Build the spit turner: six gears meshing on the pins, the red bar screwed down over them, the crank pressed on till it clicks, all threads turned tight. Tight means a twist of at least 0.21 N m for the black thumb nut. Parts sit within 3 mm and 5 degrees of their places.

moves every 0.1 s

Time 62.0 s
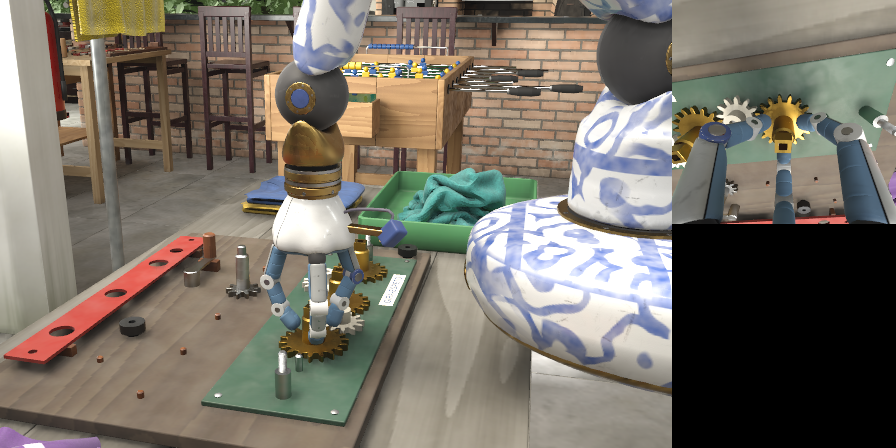C517 R495588429501600500421500439036t500474646i522513646m478513646e526450423

hold
R501496500t500499500
R501490500
R500482501
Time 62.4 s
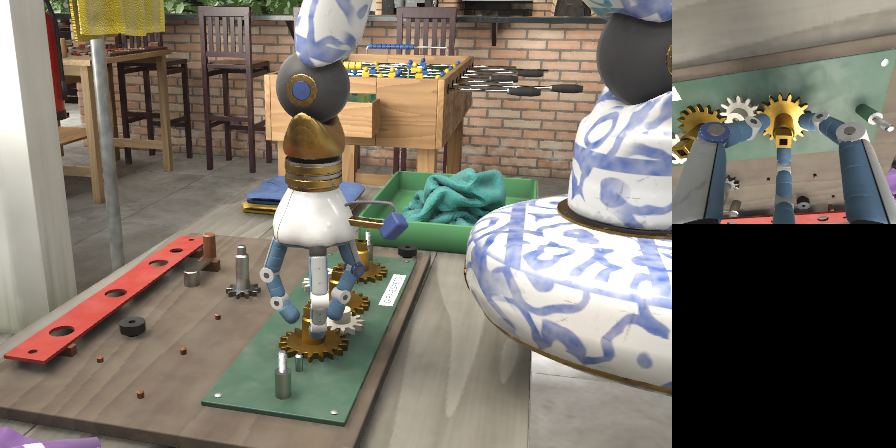C517 R496585429500600500421500438038t500473646i524514646m477513646e528449422

R498475503
R493472512
R486476524500499500500e510493507
R479483535500497500500e499500513
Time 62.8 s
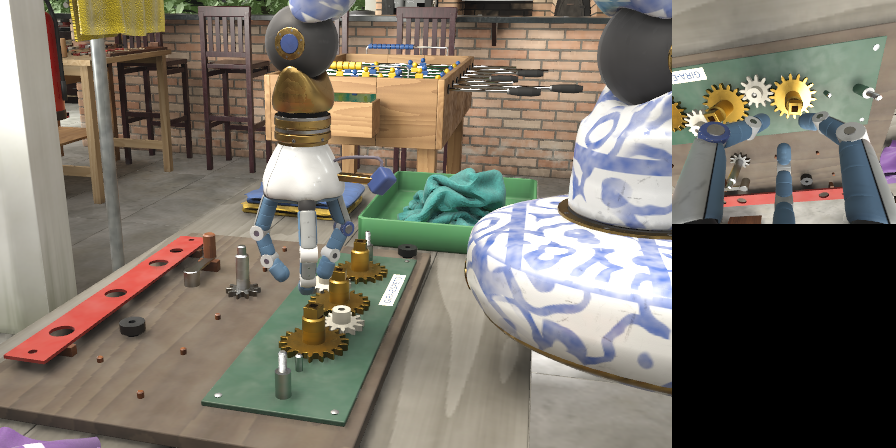C517 R491574436500600500422500437038t500473646i524514646m477513646e535444424

R475490543500496499500e490506519
R474495546500495499500e484510522
R473499547500494500500e482514523
R474500545500494500500e482515523
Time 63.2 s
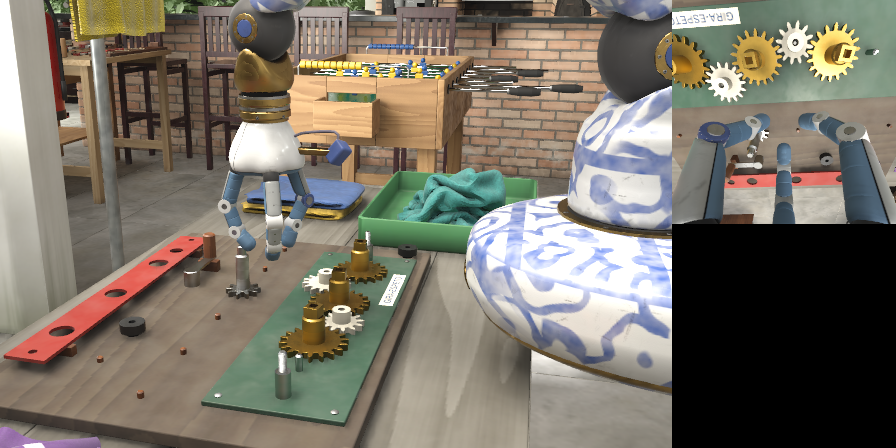C517 R479573455501600499427500432038t500473646i524514646m477513646e529448433

R476501542500495500500e484516522
R479501536500496500500e486515519
R483501528
R489502519
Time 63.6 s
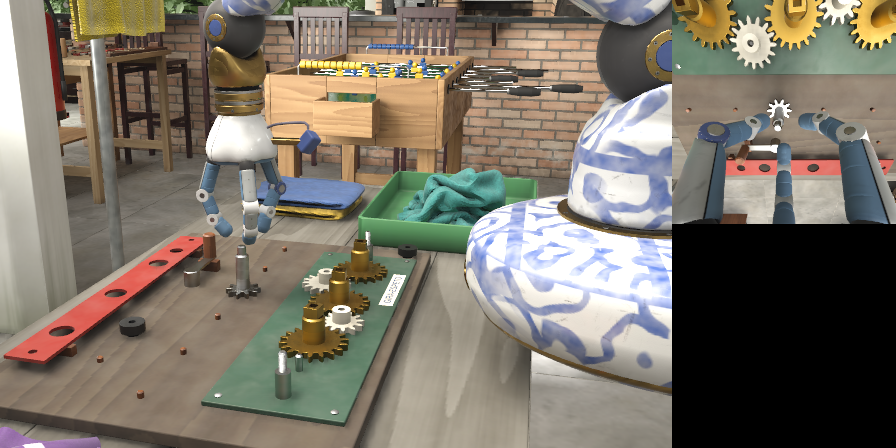C517 R471573469502600499430500428038t500473646i524514646m477513646e522454441

R494504510
R497504504
R499502501
hold
hold
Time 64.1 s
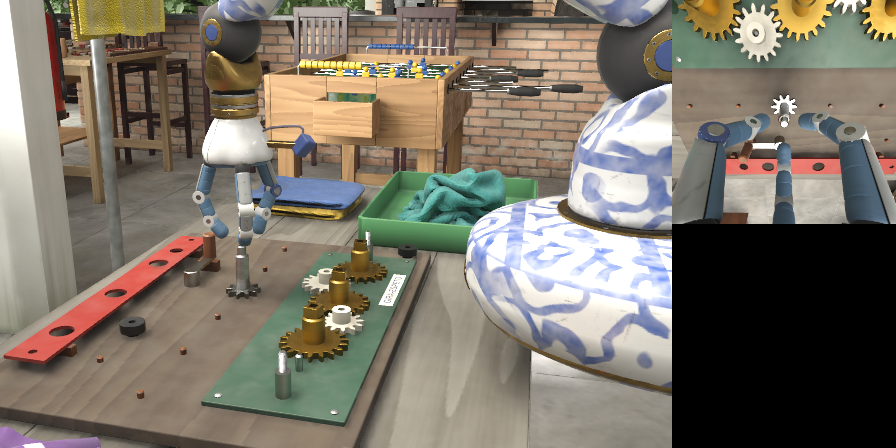C517 R470574471501600499430500428038t500473646i524514646m477513646e521456443

hold
hold
R500503500
R500508500
R500515500
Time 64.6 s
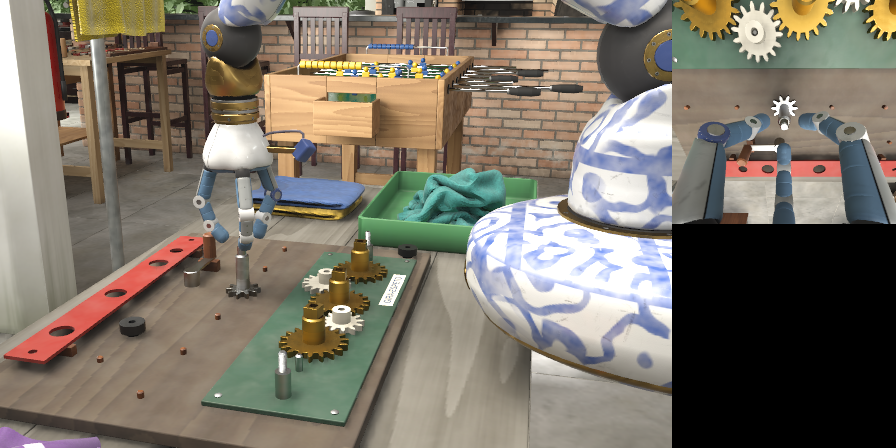C517 R470577471502600499430500428038t500473646i524514646m477513646e520457443

R500519499500499501500
R499519499
R500516500
R500511501
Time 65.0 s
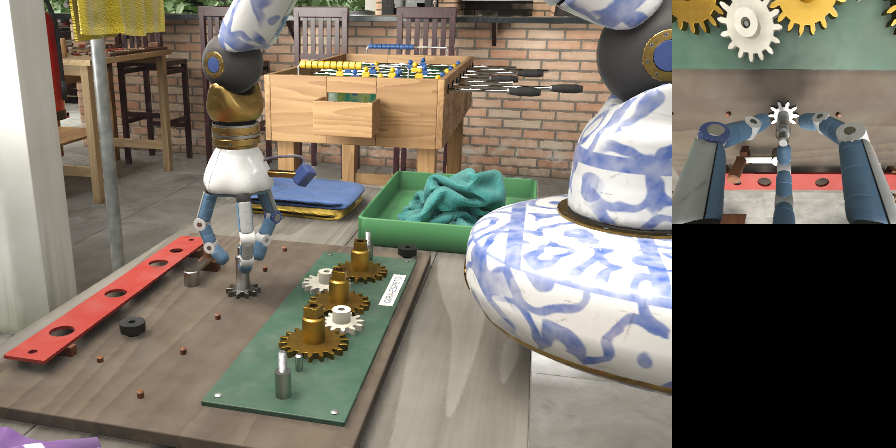C517 R469584470501600499431500428038t500473646i524514646m477513646e517461445

R500507500
R500503500
hold
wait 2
Rt500504500i497498500m504498500
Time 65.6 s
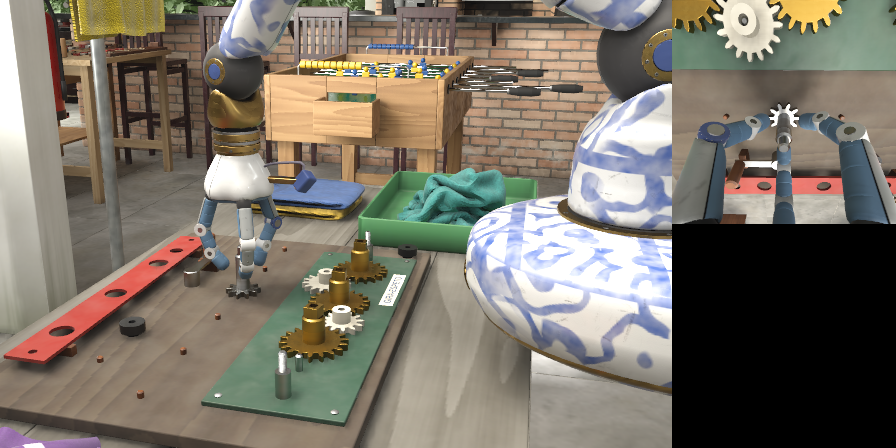C517 R469586471501600499431500428038t500473646i524514646m477513646e516462445

hold
Rt500504500i497498500m504498500
Rt500504500i496498500m504498500
Rt500504500m504498500
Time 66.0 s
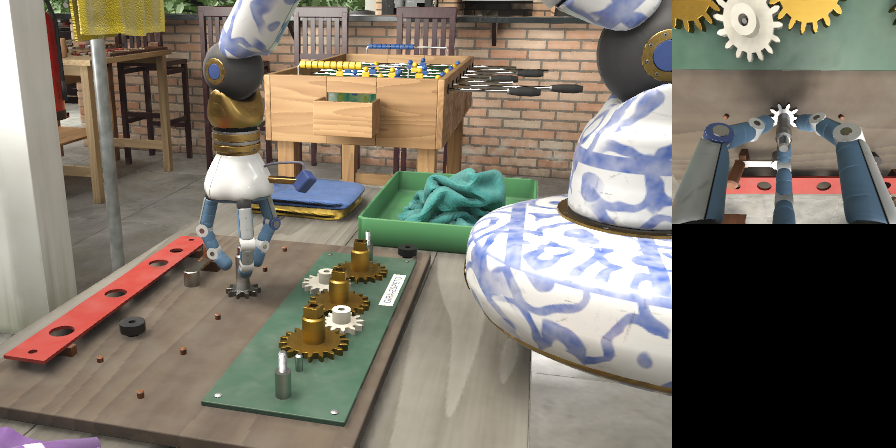C517 R469586470501600499431500428029t500478646i520512646m481511646e516462445

Rt500504500i496498500m504498500
Rt500504500i496498500m504498500
Rt500504500i496498500m504497500
Rt500504500i496498500m504497500
